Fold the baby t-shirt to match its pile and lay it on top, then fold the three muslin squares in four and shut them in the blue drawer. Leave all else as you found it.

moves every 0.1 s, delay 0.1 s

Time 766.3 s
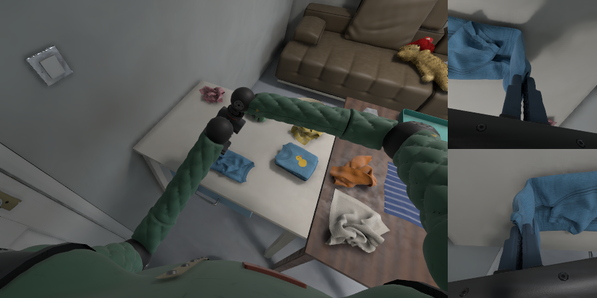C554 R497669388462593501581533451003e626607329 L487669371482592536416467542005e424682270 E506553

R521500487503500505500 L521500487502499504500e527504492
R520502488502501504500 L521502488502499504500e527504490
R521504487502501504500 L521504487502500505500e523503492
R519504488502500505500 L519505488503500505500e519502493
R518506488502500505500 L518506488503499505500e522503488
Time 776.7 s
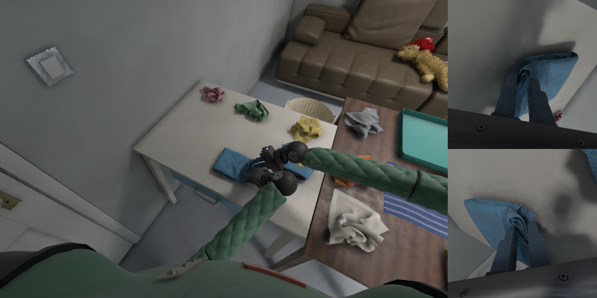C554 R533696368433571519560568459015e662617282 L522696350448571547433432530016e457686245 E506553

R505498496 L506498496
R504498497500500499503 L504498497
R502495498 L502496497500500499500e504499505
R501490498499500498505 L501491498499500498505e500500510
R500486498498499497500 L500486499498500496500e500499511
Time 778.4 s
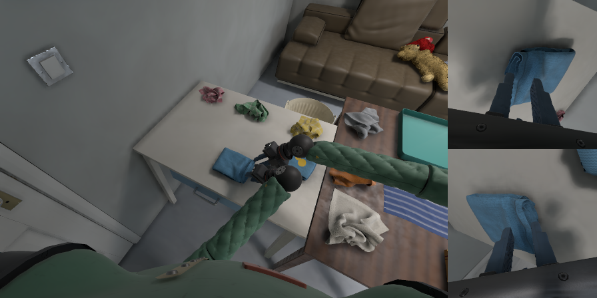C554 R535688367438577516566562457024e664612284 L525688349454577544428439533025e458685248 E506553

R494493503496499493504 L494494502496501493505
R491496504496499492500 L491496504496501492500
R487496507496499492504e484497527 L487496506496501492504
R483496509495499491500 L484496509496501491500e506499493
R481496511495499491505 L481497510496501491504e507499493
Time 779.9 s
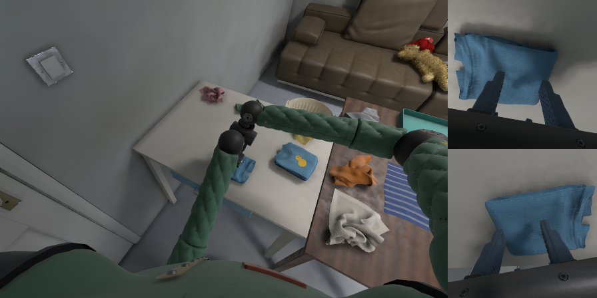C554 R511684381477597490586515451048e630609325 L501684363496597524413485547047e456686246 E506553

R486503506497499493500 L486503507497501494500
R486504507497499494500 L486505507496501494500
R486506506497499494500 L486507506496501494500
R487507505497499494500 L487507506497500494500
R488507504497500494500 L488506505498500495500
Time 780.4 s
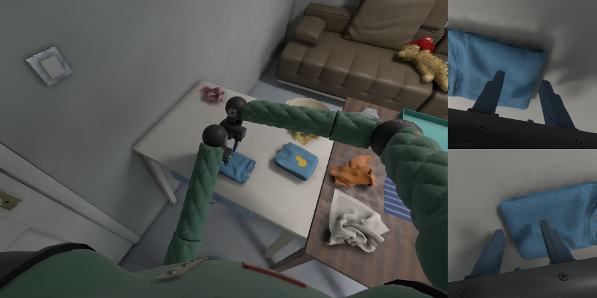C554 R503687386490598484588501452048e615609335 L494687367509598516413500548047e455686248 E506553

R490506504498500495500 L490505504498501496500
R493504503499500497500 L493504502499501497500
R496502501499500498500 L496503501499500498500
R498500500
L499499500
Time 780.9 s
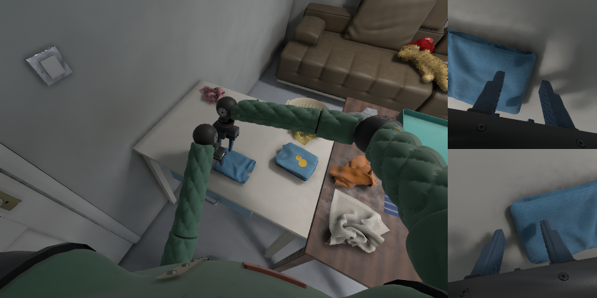C554 R500690387497598480587493452048e608609337 L490690369515598513413507549047e455686248 E506553

hold
hold
R500500499 L499500499
R500502499 L499502499500500499500
R500505499 L500505499
R499507499500500499500 L500507499
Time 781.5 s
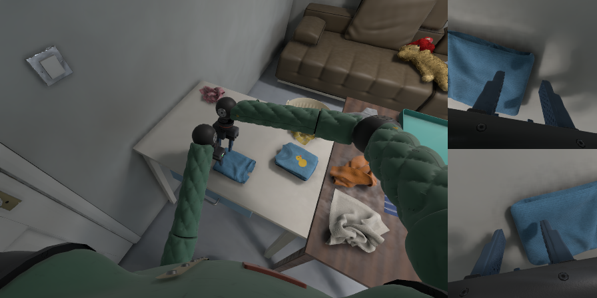C554 R500691388497598480587493452048e608609337 L490691369516598513413508549047e455686248 E506553

R499509498499499499500 L500509499500500499500
R499510498499499499500 L500511499
R500512499 L500512499499500499500
R500511499500500499500 L500511499
R500510498 L500510499500500499500
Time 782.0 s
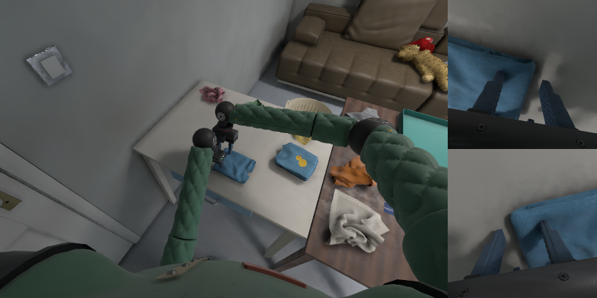C554 R500697387498598479588491453047e606612337 L490697369517598512413509548047e455686246 E506553

R500508499500500499500 L500509499500500499500
R500506499 L500506499
R500504499500500499500 L500504499
hold
hold
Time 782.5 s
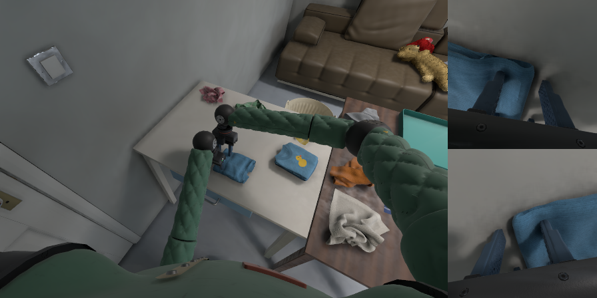C554 R500700388500598478587490453048e604613337 L490700369518598512413510548047e454686245 E506553

hold
hold
R501501498500500500494 L500501499500500500495
R501501498500500500488 L501501498500500500489
R501501498 L501501498
R501502498500500501494 L501502499500500501494
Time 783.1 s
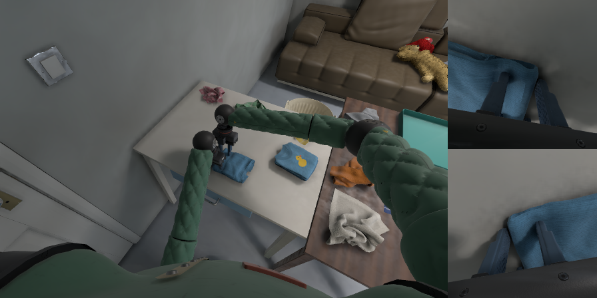C554 R500700387501598478587489453036e604613338 L491700369519597512413511548036e455686245 E506553

R501502498 L501502499
R501502498501500501490 L501502498500500501490
R502502498501500501490 L501502498500500500490
R501502498500500500494 L500502499501500500494
R501502498500500500500 L501502498
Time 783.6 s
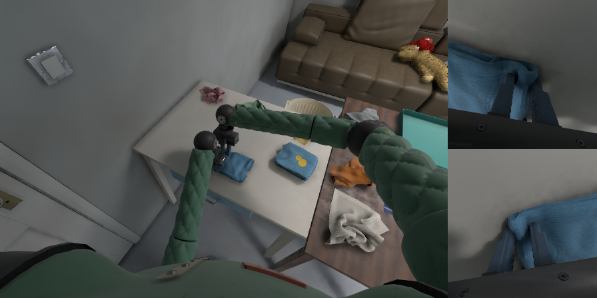C554 R501700387500598478587490453017e605613337 L492700369519597511413511548018e455686246 E506553

R501503498500500500493e500500500 L501503498500500501491
R502502497e501500500 L501503498
R502502497500500500494e500501499 L501503498500500501495
R502503497501500501494 L502502498
L502502498500500500495
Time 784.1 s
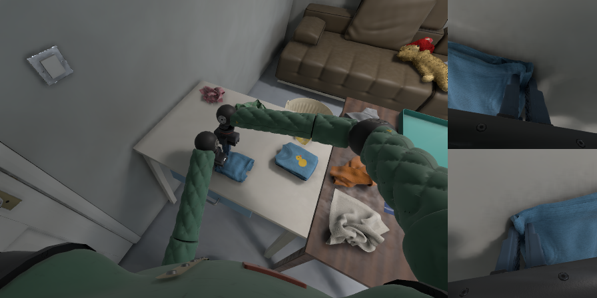C554 R502700387500598478588489453008e606612337 L493700368518598512413510548009e456686245 E506553

R502502497500500500500 L502503497
R502502497 L502503497
R502503498
hold
hold
hold
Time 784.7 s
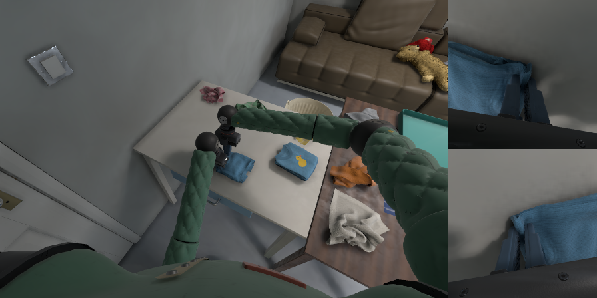C554 R503700386500598478588490453008e607612337 L493700368519597512413510548008e456686244 E506553

hold
L501502499e494501506
Le479502510
Le465503514
Le461502516
Le461500517
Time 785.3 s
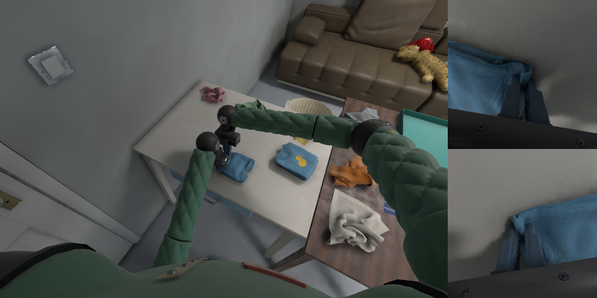C554 R503700386500598478588490453008e607612337 L494700368518598512413510548008e444687249 E506553

Le461498518
Le461497519
Le462496520
Le462494521
Le464493522
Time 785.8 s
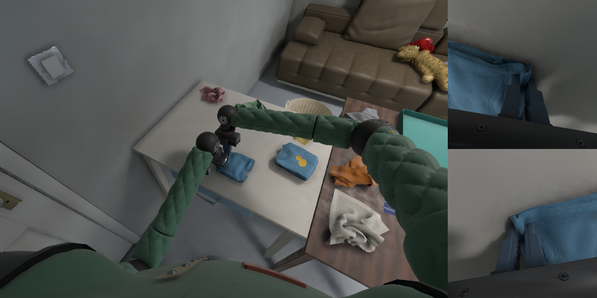C554 R503700386500598478588490453008e608612337 L494700368518598512413510548008e428686255 E506553

Le465492522
Le466490523
Le466488524
Le467487525
Le469486525
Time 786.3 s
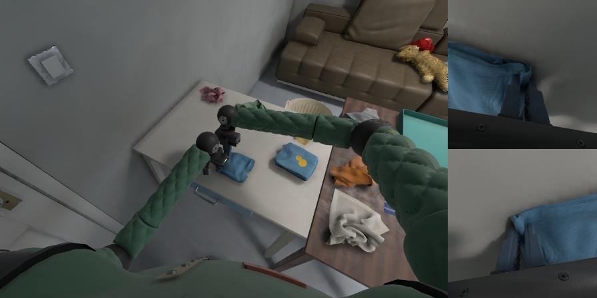C554 R503700386500598478588490453008e608612337 L494700368518598512413510548008e409681266 E506553

Le470485525
Le472484525
Le473483526
Le474481527
Le476480527
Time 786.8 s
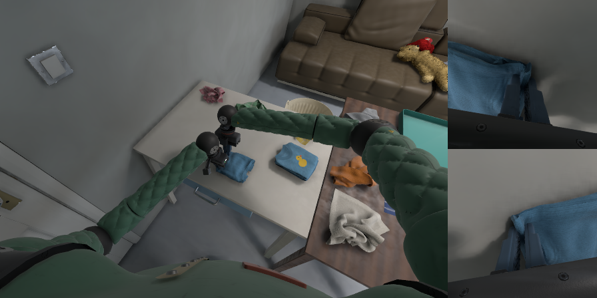C554 R503700386500598478588489453008e608612337 L494700368519597512413511548008e390671280 E506553

Le477480527
R501502498 Le479479527
Le481479526
Le482477527
Le484478526
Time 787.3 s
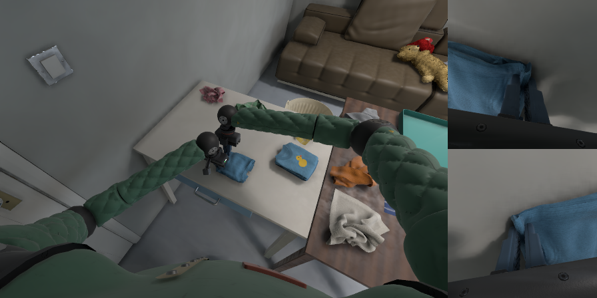C554 R503700386500598478588489453008e608612336 L494700368519597512413511548008e379660293 E506553

Le485477526
Le487476526
Le488476526
L500503498e490476526
Le491476526
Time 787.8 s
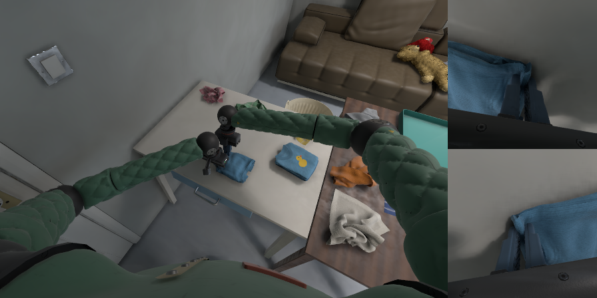C554 R503700386500598478588489453008e608612336 L494700368519597512413511548008e372650303 E506553

Le493475525
Le494476524
Le496476524
Le497476524
Le498475524
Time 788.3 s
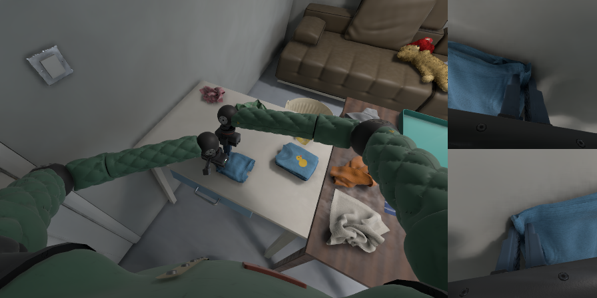C554 R503700386500598478588489453008e608612336 L494700367519597512413511548008e366634317 E506553

Le499475524
Le501475523
Le502476522
Le503475522
Le504475522
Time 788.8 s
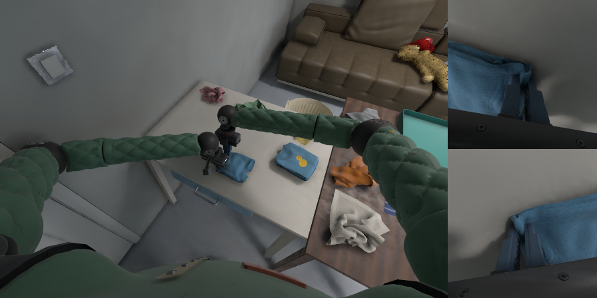C554 R503700386500598478588489453008e608612336 L494700367519597512413511548008e365620328 E506553

Le505475521
Le506475521
R499499500 L501501499500500500500
hold
hold
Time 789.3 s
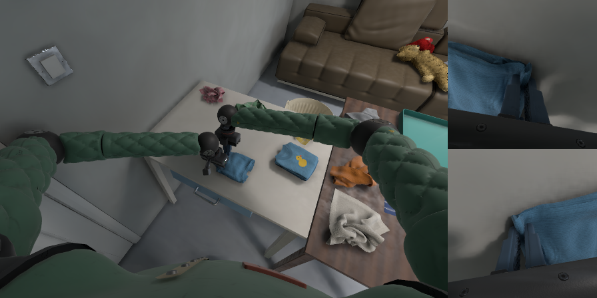C554 R503700386500598478588490453008e608612337 L494699367519597513413511548007e364617331 E506553

hold
hold
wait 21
Le503509496
Le503518489
Le503524484
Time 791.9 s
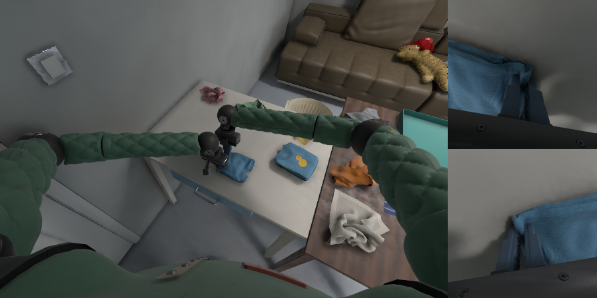C554 R503700386500598478588489453008e608612336 L494700367519597512413511548008e365618330 E506553

Le504526483
Le505526482
Le506526482
R501500499 Le507526481
Le508525482
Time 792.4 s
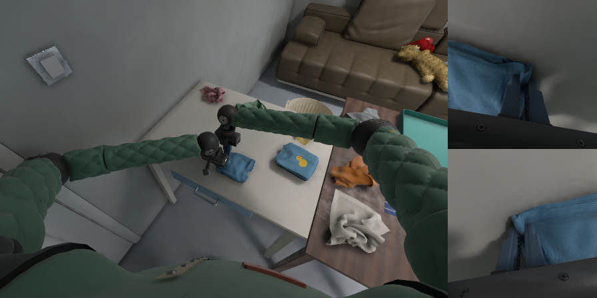C554 R503700385500598478588489453008e609612336 L494699367519597512413511548007e366632318 E506553

Le509525481
Le510525481
Le510522484
hold
hold
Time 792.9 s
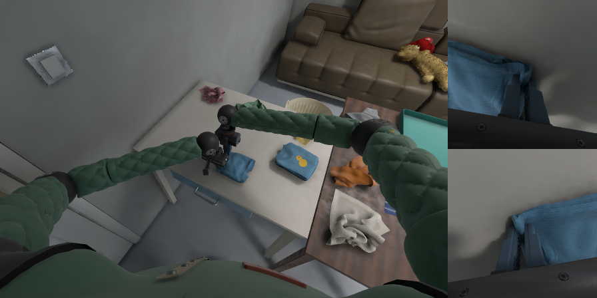C554 R503700385500598478588489453008e609612336 L494699367519597512413511548007e368642310 E506553

hold
R502498498 L500499499
R504495497 L500496499499501501500
R505492496 L502493499
R505488497501500501500 L504489498501500501500
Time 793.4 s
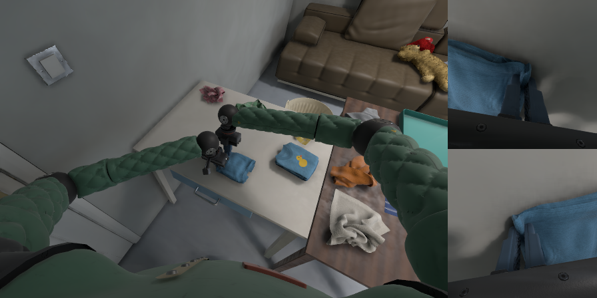C554 R504698385500598478588490453008e610611335 L494698367519598511413511549007e369642310 E506553

R505485497 L505485496
R505483496502500501500 L506482496501500501500
R506482496 L506482496501500501500
R507480496501500501500 L506481496502500502500
R507480496501500501500 L507480495
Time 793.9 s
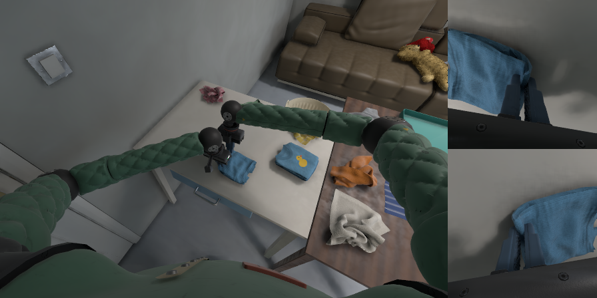C554 R507690383498598481588492453008e616607334 L497690365517598514413508549007e370641312 E506553

R507480496502500501500 L508480495501500501500
R507481496 L508481496501500501500
R508482495501500501500 L507482496501500501500
R508482495501500501500 L508483495502500501500
R509483495502500501500 L509483494502500502500
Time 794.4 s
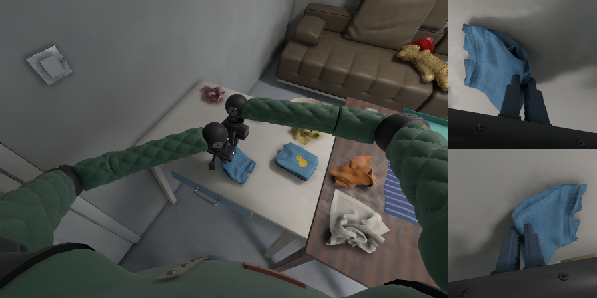C554 R510681381497598483588495452008e621604333 L500681364515598516413506549007e372641315 E506553

R510483494502500502500 L510483494502500502500
R511483494502501502500 L511483495502500502500
R513483495 L512483494
R513482494502500501500 L513482494502500502500
R514483494502500502500 L513483494502500502500
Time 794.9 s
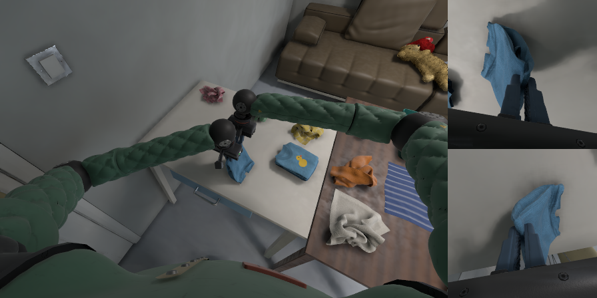C554 R515673379494599486587498451008e629600330 L505673361513597519413502549007e378641319 E506553

R514483493502501502500 L514483494502500502500
R515483494502501502500 L515483494502500502500
R515483494502500502500 L515483494502500502500
R515485494502500502500 L514484494502500502500
R514485495502501502500 L515484494502500502500
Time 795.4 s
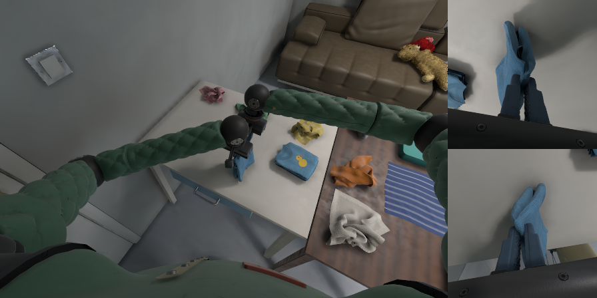C554 R523664376490599491587504451008e640596324 L513664358509597523413496549007e388641326 E506553

R514485495502501502500e514491492 L514485495502500502500
R514485496502501501500 L514486496502500502500
R515486498502501501500 L514486498502501502500
R514487499501501502500 L513487499502501502500
R509491499 L508491499
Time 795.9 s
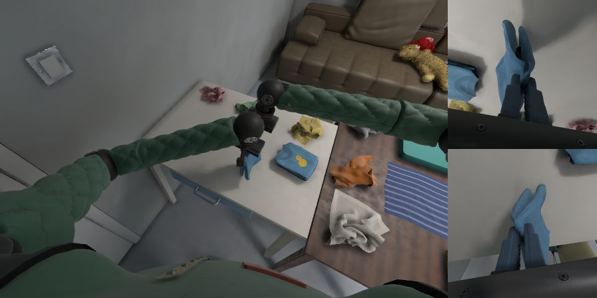C554 R531657375487599494586508449008e649591318 L521657357506596526413492549007e398640332 E506553

hold
hold
hold
hold
hold
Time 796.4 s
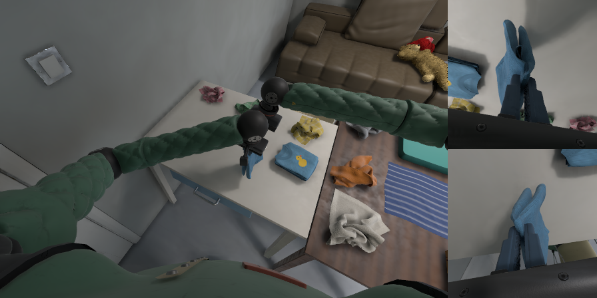C554 R532656375486599494586509449008e649591318 L522656357506596527413491549007e399640332 E506553

R500499499501500500500
L499499499
hold
hold
hold
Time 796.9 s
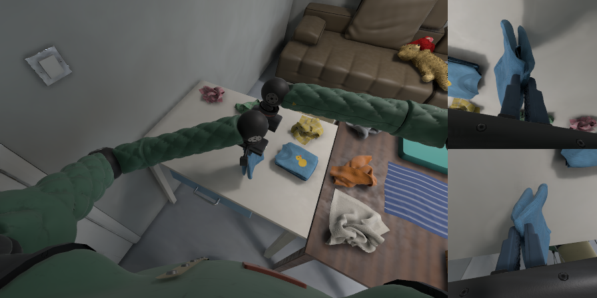C554 R532656375486599494586509450008e649591317 L522656357506596527413491549007e399640332 E506553

hold
hold
hold
hold
hold
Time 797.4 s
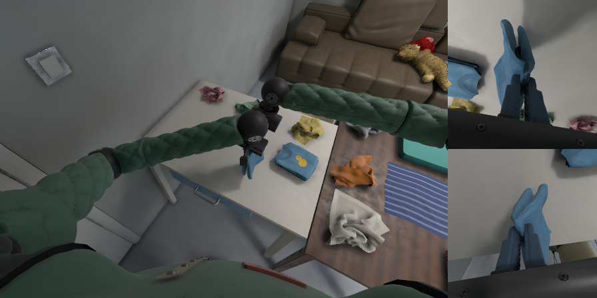C554 R532656375486599494586509450008e649591317 L522656357506596527413491549007e399640332 E506553

hold
hold
hold
hold
hold
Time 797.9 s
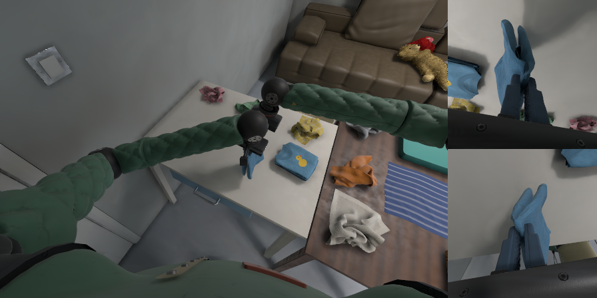C554 R532656375486599494586509450008e649591317 L522656357506596527413491549007e399640332 E506553

hold
hold
hold
hold
hold
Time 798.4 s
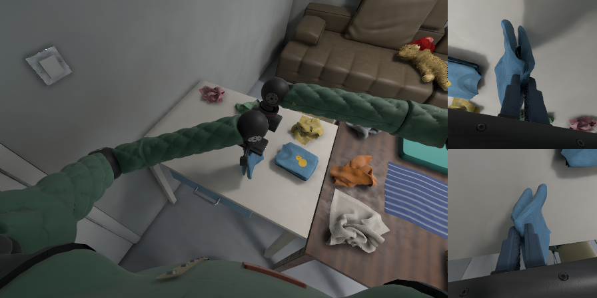C554 R532656375486599494586509450008e649591317 L522656357506596527413491549007e399640332 E506553

hold
hold
hold
hold
hold
R500498500 L500498500
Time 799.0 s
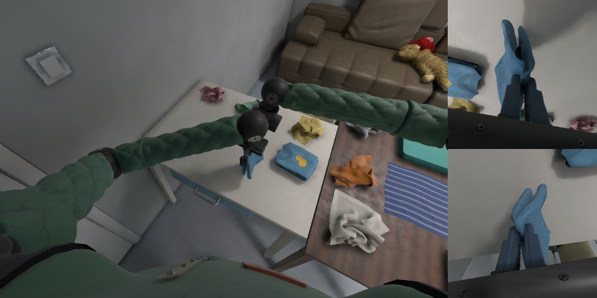C554 R532656375486599494586509450008e649591317 L522656357506596527413491549007e399640332 E506553

R501499502 L501499502
R503499505501501500500 L502499505501501500500e502495505
R504499507501502500500 L503499507e503494506
R506499510501502501500 L505498510501501501500
R507499511501502501500 L506499511501502501500
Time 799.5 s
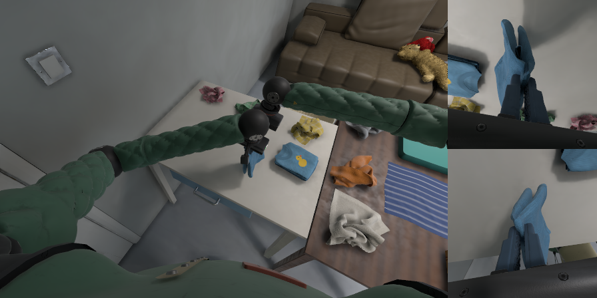C554 R534656377486599495585509448008e650590317 L523656360506596527414491550007e400639334 E506553

R508499513501502501500 L507499513501502501500
R508499514501502501500 L507499514502502501500
R509499515502502501500 L508499516502502501500
R510499515502502501500 L509499516502502501500
R511499515502502501500 L509499515501501501500
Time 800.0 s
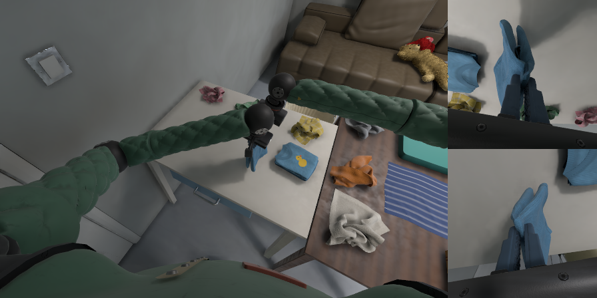C554 R538657384484599497583512446008e651590315 L527657367505596529416488553007e404637337 E506553

R510499515502502501500 L509499515501502502500
R509499514501502501500 L508499514
R509499513501502501500 L507499514502501501500
R510500512502502502500 L508499513502501501500
R511500512 L510499512502501502500
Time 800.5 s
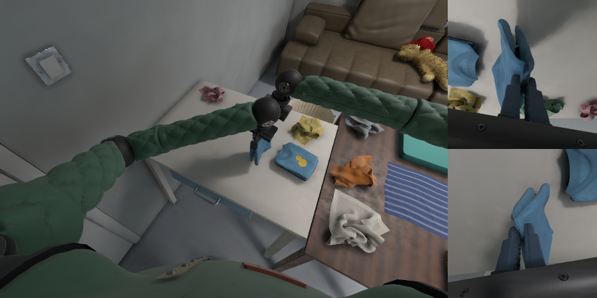C554 R544657392482598500581515443007e652590314 L532657375503595531417485554007e409634341 E506553

R512500513502501502500 L512500512501501502500
R512499513502502502500 L512500513501501502500
R514500513502502502500 L513500513502501502500e516492509
R514500512 L513500512502501501500
R513500510501501501500 L511500511502501501500
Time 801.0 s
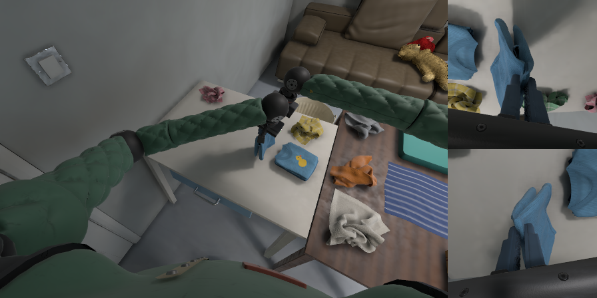C554 R551658399478598503579520441007e655590311 L539658383500594533419481555007e417632344 E506553

R510500508501501501500 L509499508501501501500
R507499506501501501500 L507499506501501501500
R504499504501501501500 L505499503501500501500
R502499501
hold
